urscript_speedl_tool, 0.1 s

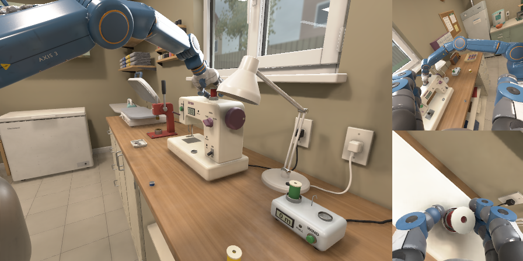R 72 54 819, 47 72 50, 87 -28 -42, 36, tips 0 -31 119, 15 26 120, -14 29 120. L -548 -196 694, 84 16 -52, -54 38 -75, 115, tips 0 72 116, 15 -71 117, -15 -71 117. Camera 388, 0 26 97, 100 1 0

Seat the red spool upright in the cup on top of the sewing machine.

speedl(in_tool([0.000, 0.000, 0.000, 0.00, 0.00, 0.00]), a=5) # right
rq_move(16) # right
set_thumb([0.000, -0.069, -0.024]) # right
set_index([0.002, 0.043, -0.017]) # right
set_middle([-0.003, 0.023, -0.004]) # right
speedl(in_tool([0.000, 0.000, 0.000, 0.00, 0.00, 0.00]), a=5) # left
rq_move(0) # left
set_thumb([0.000, 0.000, 0.000]) # left
set_index([0.000, 0.000, 0.000]) # left
set_middle([0.000, 0.000, 0.000]) # left
